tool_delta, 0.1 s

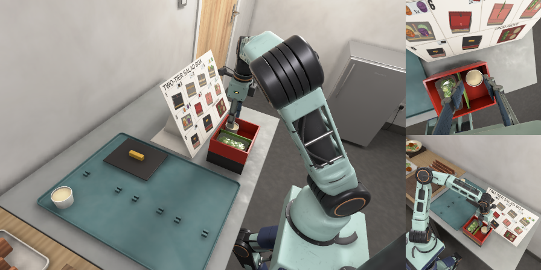R 183 519 738, 6 99 12, 41 -14 90, 56. Base. Camera 663, 8 64 76, 99 -12 0

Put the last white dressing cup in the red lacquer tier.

R507465489501500498514 B500500500
